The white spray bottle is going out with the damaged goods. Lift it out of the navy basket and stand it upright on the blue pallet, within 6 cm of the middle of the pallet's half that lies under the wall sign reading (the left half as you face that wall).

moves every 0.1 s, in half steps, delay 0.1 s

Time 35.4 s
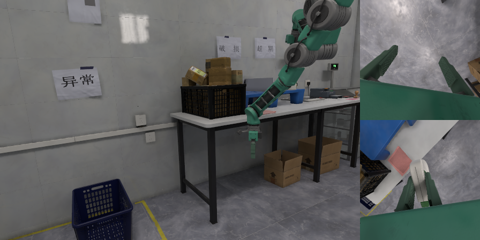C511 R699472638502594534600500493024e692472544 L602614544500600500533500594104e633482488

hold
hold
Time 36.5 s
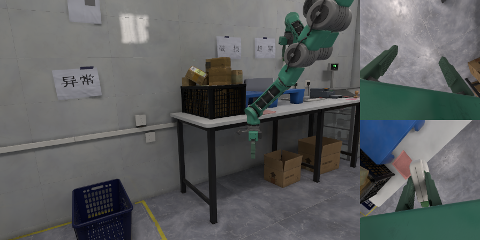C511 R692472653501594534600500496024e694472555 L602614544500600500533500594104e633482488

R446496603498488500500 Le501502498
R446496603500488500500
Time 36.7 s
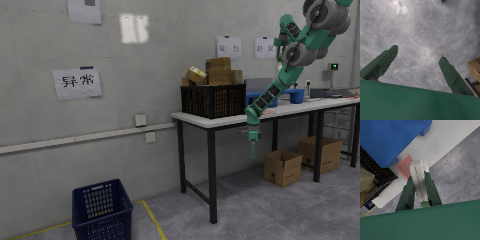C511 R686473663500594534600500500024e693470564 L602614544500600500533500594104e633481488

R444494605500488500500
R446494605500490502500
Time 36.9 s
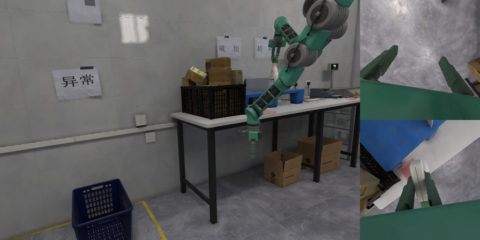C511 R681473674499594534600500504024e692468573 L602614544500600500533500594104e633482488

R444494605500488502500
R446496603500488502500
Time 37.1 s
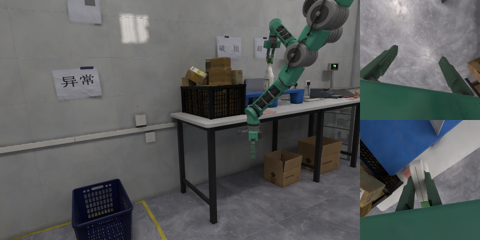C511 R674473687497594535600500509024e689466587 L602614545500600500533500594104e633482488

R446496603500488500500
R446494605500488500500
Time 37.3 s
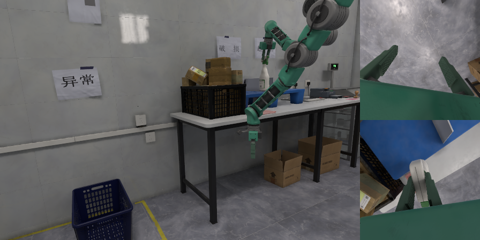C511 R670473694496594534599500512024e688464591 L602614544500600500533500594104e633482488

R447492607500488500500
R444494605499488502500
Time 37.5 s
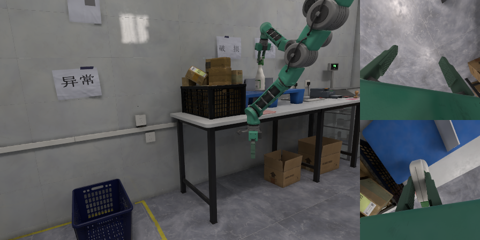C511 R665473705495594534599499516024e685461600 L602614544500600500533500594104e633482488

R446492603499490502500
R451492598500490500500
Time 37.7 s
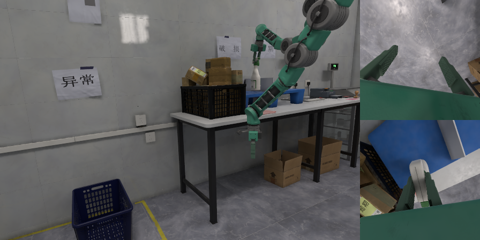C511 R659474715493594534598500520024e683456609 L602614544500600500533500594104e633482488

R453492591500490500500
R459496581
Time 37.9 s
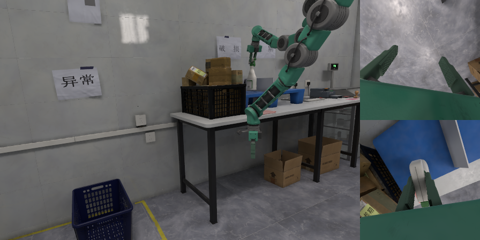C511 R654474725493594534597499523024e680450617 L602614544500600500533500594104e633482488

R464498574
R469504563500498500500
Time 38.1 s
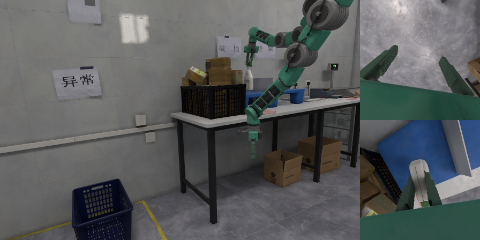C511 R650474733491594533597500525024e678445623 L602614544500600500533500594104e633482488

R475508551
R482516537
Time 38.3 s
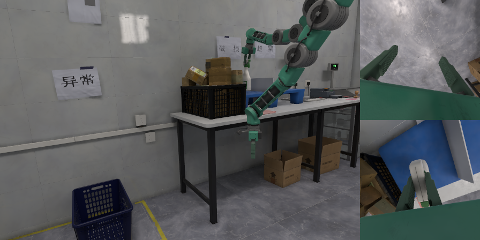C511 R647476739491594533597500526024e676439628 L602614544500600500533500594104e633482488

R489520525
R495516513
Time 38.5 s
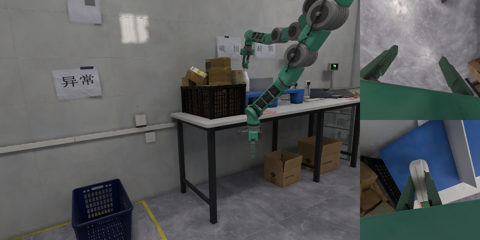C511 R646478742491594533597500526024e675435631 L602614544500600500533500594104e633482488

R497510507
R499502504
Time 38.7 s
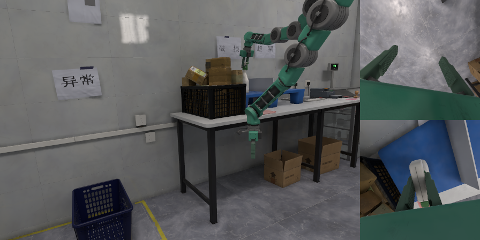C511 R645481743491594533597500526024e675435632 L602614544500600500533500594104e633482488

hold
hold
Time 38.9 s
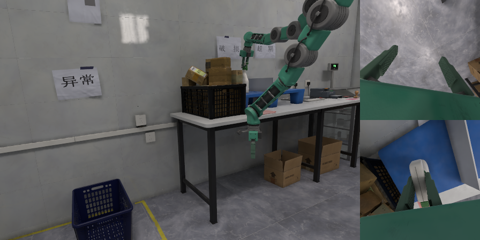C511 R645481743491594533597500526024e675434632 L602614544500600500533500594104e633482488

R500500500
hold
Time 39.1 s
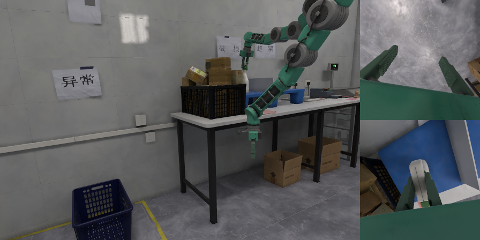C511 R645481743491594533597500526024e674434632 L602614544500600500533500594104e633482488

R500504502500500500540
R500502502500500500540
